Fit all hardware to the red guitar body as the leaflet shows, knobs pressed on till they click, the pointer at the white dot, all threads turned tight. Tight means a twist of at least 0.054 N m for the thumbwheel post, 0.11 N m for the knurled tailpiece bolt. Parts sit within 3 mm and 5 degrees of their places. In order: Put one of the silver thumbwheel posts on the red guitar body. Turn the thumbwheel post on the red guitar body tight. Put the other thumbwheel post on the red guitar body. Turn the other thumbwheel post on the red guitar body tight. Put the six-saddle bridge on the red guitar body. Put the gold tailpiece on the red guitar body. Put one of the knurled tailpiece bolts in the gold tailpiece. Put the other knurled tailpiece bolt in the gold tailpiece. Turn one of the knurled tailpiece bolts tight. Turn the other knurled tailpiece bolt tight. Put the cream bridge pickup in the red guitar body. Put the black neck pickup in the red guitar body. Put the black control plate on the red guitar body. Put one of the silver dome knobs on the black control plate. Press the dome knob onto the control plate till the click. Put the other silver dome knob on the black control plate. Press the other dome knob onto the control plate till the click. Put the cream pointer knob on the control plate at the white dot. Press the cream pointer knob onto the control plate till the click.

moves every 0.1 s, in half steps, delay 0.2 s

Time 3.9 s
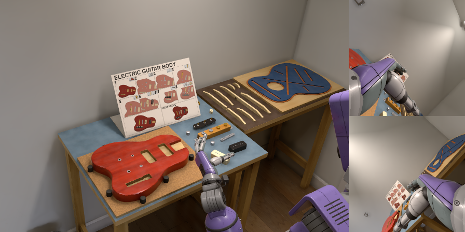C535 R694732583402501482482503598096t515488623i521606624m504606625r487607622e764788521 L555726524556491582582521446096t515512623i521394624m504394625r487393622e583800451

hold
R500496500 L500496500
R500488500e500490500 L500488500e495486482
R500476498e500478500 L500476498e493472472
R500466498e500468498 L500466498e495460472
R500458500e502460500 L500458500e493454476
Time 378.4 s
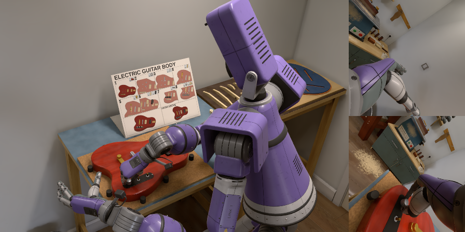C535 R475776526480593531416501445013t515527624i515565625m506545563r490542557e557747574 L444718467469500595594488531096t515512623i521394624m504394625r487393622e548752435

Rt500500501m500499507r500498506
Rm500500505r500499504
Rt500501500m500500505r500500502
Rr500500502
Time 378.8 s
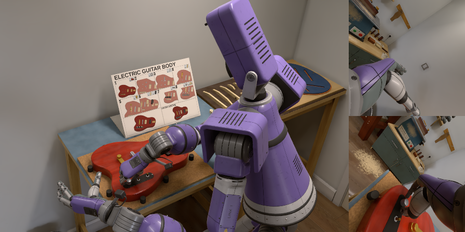C535 R475776526480593531416501445016t515525624i515569625m507544571r490540564e557747574 L444718467469500595594488531096t515512623i521394624m504394625r487393622e548752435

Rm500500502
hold
R500494500
R500478500
R506468502502502498500e479480515
R516474507506506490500e469470521
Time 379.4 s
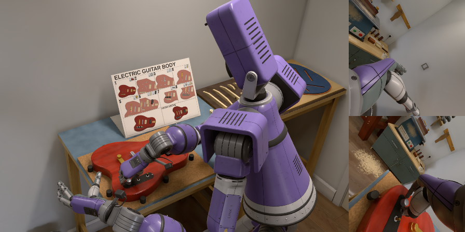C535 R475775526480593531416501445016t515526624i515569625m507544574r490540566e557746574 L444718467469500595594488531096t515512623i521394624m504394625r487393622e548752435

R520488511509508484500e471472515
R518502509509506486500e480480507
R512506505506504490500e488486503
hold
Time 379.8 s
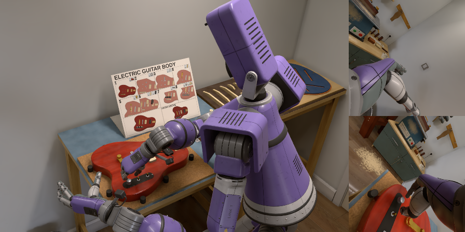C535 R479771528489592537414511449016t515526624i515569625m507544574r490540566e551741578 L444718467469500595594488531096t515512623i521394624m504394625r487393622e548752435

hold
hold
hold
R500504502i501499501
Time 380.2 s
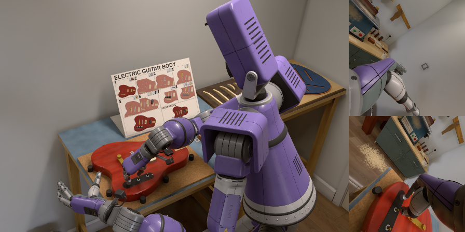C535 R479771529492592538414513450016t515526624i515569625m507544574r490540566e551740578 L444718467469500595594488531096t515512623i521394624m504394625r487393622e548752435

R500508502
R502514502
R502518502
R502518502
R502520504502500496500
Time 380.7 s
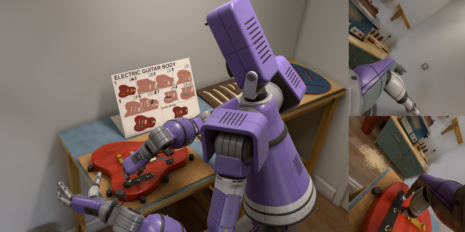C535 R479771528490592538414512450015t515526624i515567625m507544574r490540566e551740578 L444718467469500595594488531096t515512623i521394624m504394625r487393622e548752435

hold
R504520504i501503501
hold
Ri501504501
hold
Ri501505501
hold
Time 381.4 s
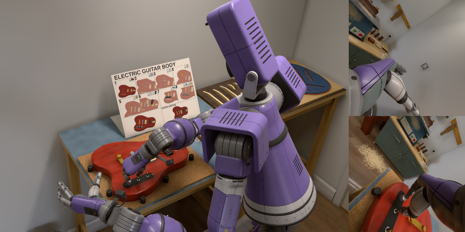C535 R479772528490592538414511450014t515526624i515566625m507544574r490540566e551741577 L444718467469500595594488531096t515512623i521394624m504394625r487393622e548752435

R504520504i501505501
Ri501506501
R502494504500500496500t500498500i501508501
R512480511
R523466529502500498500
R538454552i499498500
R545454572500500500500i499496500
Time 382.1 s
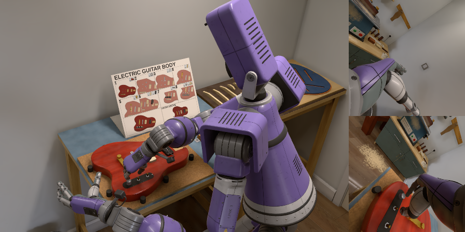C535 R481768531491592538414512450020t515524624i516574626m507544574r490540566e552740580 L444718467469499595594488531096t515512623i521394624m504394625r487393622e548752435

R548464584498498500500
R550476588498498502500
R552482590
R556488592500500500500
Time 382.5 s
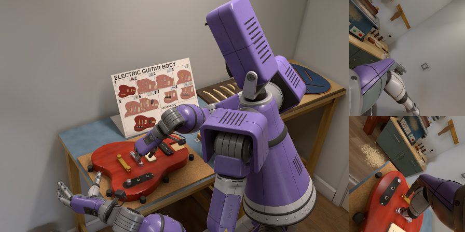C535 R492760548489592537415511449018t515524624i515570626m507544574r490540566e561740595 L444718467469499595594488531096t515512623i521394624m504394625r487393622e548752435

R556492590500500502500e579484577
R560496591498498502500
R564498587
R563502575500500500500
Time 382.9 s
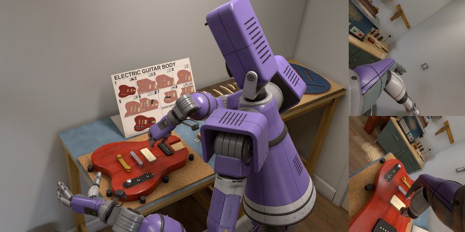C535 R506757570487592536415508448018t515524624i515570626m507544574r490540566e579737612 L444718467469499595594488531096t515512623i521394624m504394625r487393622e548752435

R557504563500500502500
R544504544
R521502521
hold
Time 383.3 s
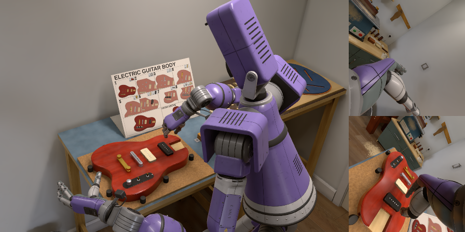C535 R517758581486592536415507447018t515524624i515570626m507544574r490540566e599731622 L444718467469499595594488531096t515512623i521394624m504394625r487393622e548752435

hold
hold
hold
hold
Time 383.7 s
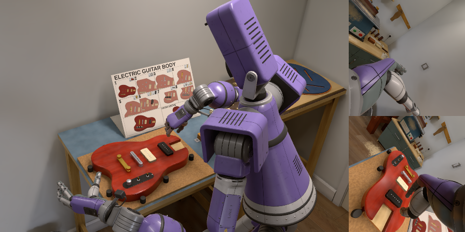C535 R517758582486592536415507448018t515524624i515570626m507544574r490540566e599731623 L444718467469500595594488531096t515512623i521394624m504394625r487393622e548752435

R500502498498496500500e504506496
R500502494496494500500e509516488
R502502490494492502500e513526481
R502504490492490504500e521532475
R504506492490488504500e527538467
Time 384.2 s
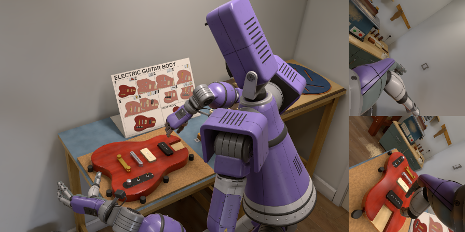C535 R517758580483593532418505443018t515524624i515570626m507544574r490540566e601734620 L444718467469500595594488531096t515512623i521394624m504394625r487393622e548752435

R508506498490490504500e534542457
R512510507490490506500e542546450
R519516515490492508500e552546444
R527520523492496508500e561540439
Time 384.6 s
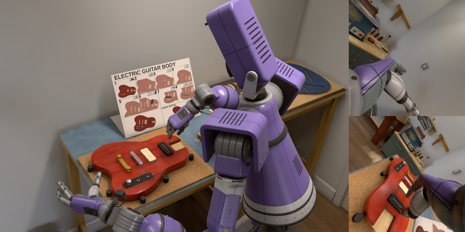C535 R519760580478595522423497437018t515524624i515570626m507544574r490540566e609743611 L444718467469500595594488531096t515512623i521394624m504394625r487393622e548752435

R535526534494498508500e567534433
R546532544496500506500e571526429
R558538551500504504500e575518427
R568538555504508502500e575508427
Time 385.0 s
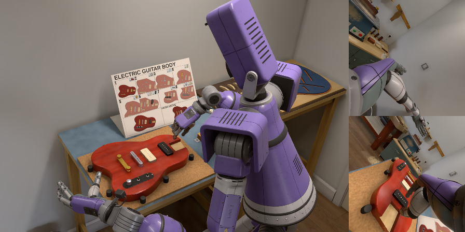C535 R526765587473595517424490436018t515524624i515570626m507544574r490540566e623751597 L444718467469500595594488531096t515512623i521394624m504394625r487393622e548752435

R578540557506510500500e575498429
R586538558508510498500e573490433
R590536554510508496500e565484439
R584528546510508494500e554482446
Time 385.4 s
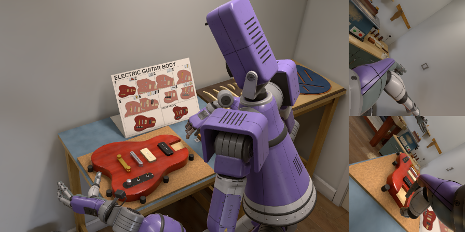C535 R544773599473594522420491440018t515524624i515570626m507544574r490540566e640750581 L444718467469500595594488531096t515512623i521394624m504394625r487393622e548752435

R576522537510508494500e546480456
R563516529508506494500e538482466
R547512520508504494500e525486475
R529506513e515492485
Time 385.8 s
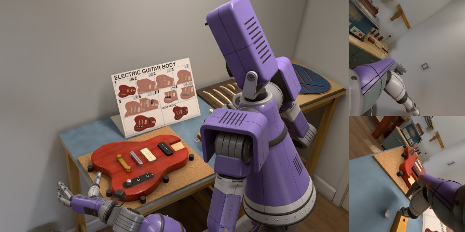C535 R561779608477593530417497444018t515524624i515570626m507544574r490540566e650746571 L444718467469500595594488531096t515512623i521394624m504394625r487393622e548752435

hold
hold
hold
R500500500
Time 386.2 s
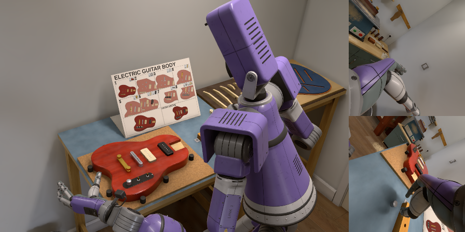C535 R564779609479592532417500445018t515524624i515570626m507544574r490540566e652745569 L444718467469500595594488531096t515512623i521394624m504394625r487393622e548752435

hold
R500508500
R500514500500500498500
R500512498
R500504500
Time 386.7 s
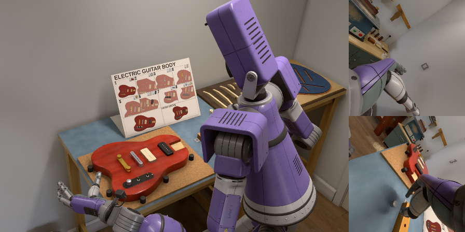C535 R565781609479592532417500445018t515524624i515570626m507544574r490540566e652745569 L444718467469500595594488531096t515512623i521394624m504394625r487393622e548752435

hold
hold
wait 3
R500522498500502500500
R500544498500502502500
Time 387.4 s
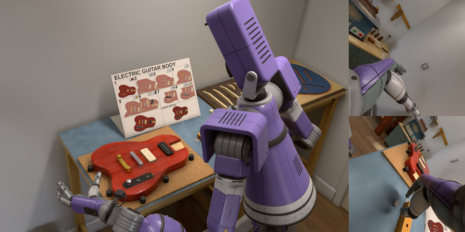C535 R565781609479593532417500445018t515524624i515570626m507544574r490540566e652745569 L444718467469500595594488531096t515512623i521394624m504394625r487393622e548752435

R500546500
R500538500
R500520500
R500508500
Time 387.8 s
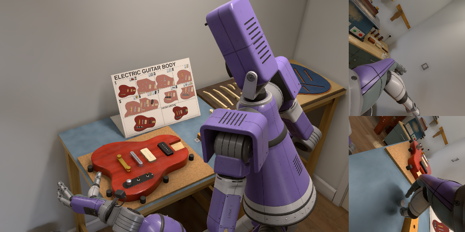C535 R564789609479592532416500446018t515524624i515570626m507544574r490540566e651746566 L444718467469500595594488531096t515512623i521394624m504394625r487393622e548752435

hold
hold
hold
hold
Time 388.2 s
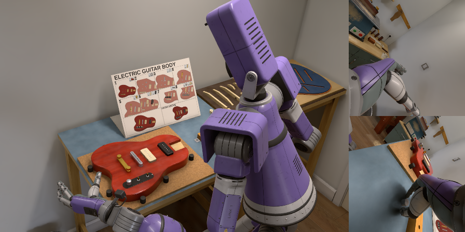C535 R564791609479592532416500446018t515524624i515570626m507544574r490540566e651746566 L444718467469500595594488531096t515512623i521394624m504394625r487393622e548752435

hold
Rt500503501i500494500
hold
Rt500504500i500493499
Rt500505500i501493500
Rt500505500i501494500
Rt500504500i501495500
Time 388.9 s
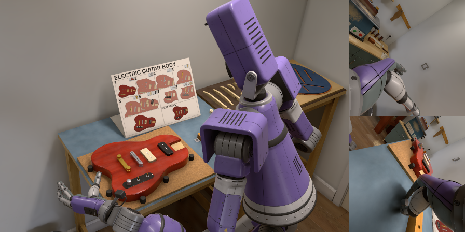C535 R564791609479592532416500446009t515529624i515562626m507544574r490540566e651746566 L444718467469500595594488531096t515512623i521394624m504394625r487393622e548752435

hold
Rt500505498i500494498r500500499
Rt501511497i502489496m500500497r500500497
Rt501515495i502485494
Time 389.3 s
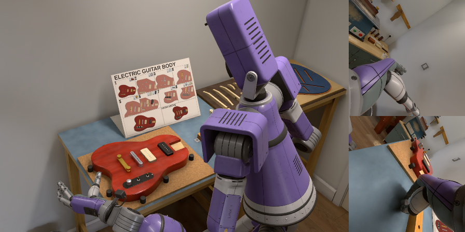C535 R564791609479592532416500446007t515530625i516560626m507544574r490540566e651746566 L444718467469500595594488531096t515512623i521394624m504394625r487393622e548752435

Ri502486495m500500497r500500497
Rm500500497r500500497
Rm500500497
Rm500500497r500500497
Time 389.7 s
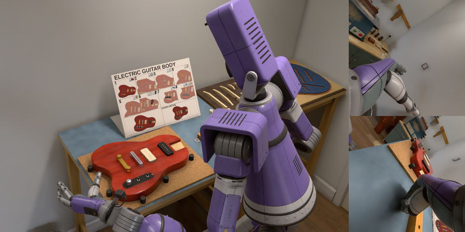C535 R565791609479592532416500446005t515531624i516559625m507544570r490540562e651746566 L444718467469500595594488531096t515512623i521394624m504394625r487393622e548752435

hold
R496486498m500500497r500501497
R490464492e496502504
R475450481500496500500e487508511
R450446464500492500500m500500497r500501498e471518525
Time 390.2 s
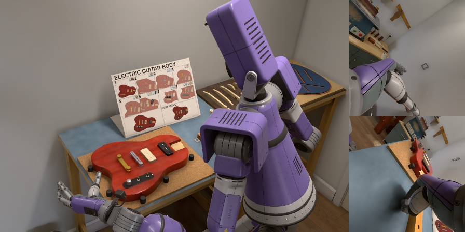C535 R564789609479592532416500446005t515531624i516559625m507544567r490541558e651746566 L444718467469500595594488531096t515512623i521394624m504394625r487393622e548752435

R430450455500488500500e452526536
R418458450500486500500e434532539
R414464450500484500500m500501499r500501499e422534541
R412470448500484500500e412532536
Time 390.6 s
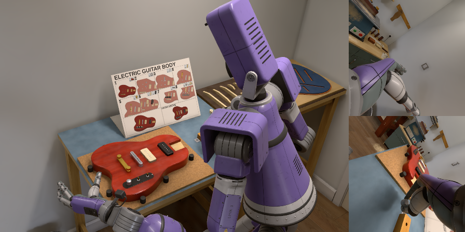C535 R552778601477592531420500440005t515532624i516559625m507544564r490542556e642752573 L444718467469499595594488531096t515512623i521394624m504394625r487393622e548752435

R414476446498484500500e409530528
R416478444498484500500e405524518
R414480440500484500500e403520510
R419482438500486502500e408514502
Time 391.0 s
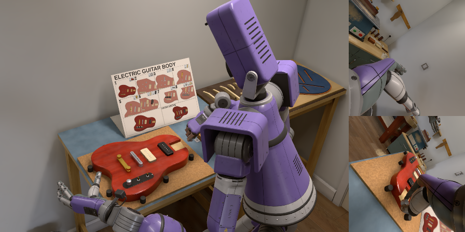C535 R530771588474593527429500430005t515532624i516559625m507545563r490543556e621758579 L444718467469500595594488531096t515512623i521394624m504394625r487393622e548752435

R423484433498486502500e410512492
R425486427498484502500e414506490
R429486421500484502500e422496507
R435488419500484500500e427488519
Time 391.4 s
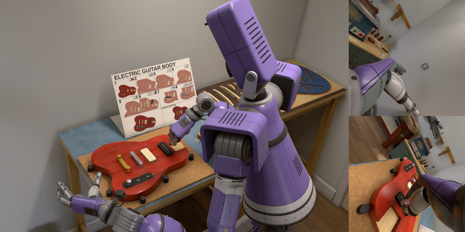C535 R512768573470592524437500422005t515532624i516559625m507545563r490543556e601761579 L444718467469500595594488531096t515512623i521394624m504394625r487393622e548752435

R440492415498484500500e429482527
R442494413498486502500e431480519
R444498412498484502500e429476515
R446498410498484502500e425470515
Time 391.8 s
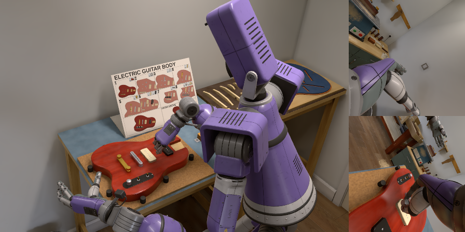C535 R498766555468592521446501416005t515532624i516559625m507545563r490543556e585757583 L444718467469500595594488531096t515512623i521394624m504394625r487393622e548752435

R450502416498488500500e427466513
R453508424498492500500e434466505
R462518442498494502500e456478498
R477530467e484494493
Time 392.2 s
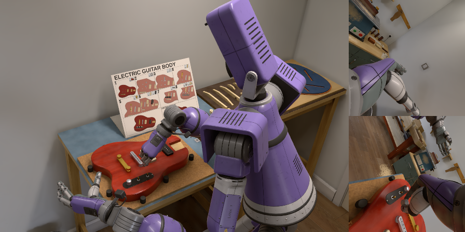C535 R488766539467592518453501411005t515532624i516559625m507545563r490543556e569750585 L444718467469500595594488531096t515512623i521394624m504394625r487393622e548752435

R493526488
R498514496
R500504500
hold
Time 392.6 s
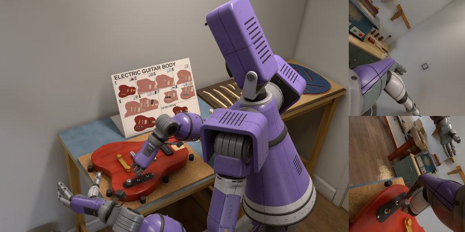C535 R484771532466592517455500411005t515532624i516559625m507545563r490543556e567750584 L444718467469500595594488531096t515512623i521394624m504394625r487393622e548752435

hold
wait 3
R500502500498500498500
R498506498496500496500
R498508498496500496500
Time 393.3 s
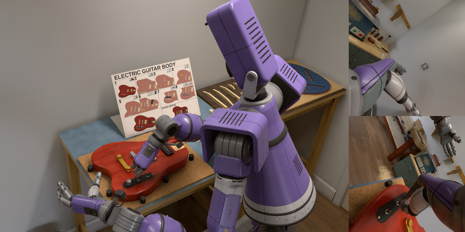C535 R484771532466592517455499411005t515532624i516559625m507545563r490543556e567750584 L444718467469500595594488531096t515512623i521394624m504394625r487393622e548752435

R500506498
R500506500
R500506500
R500506500
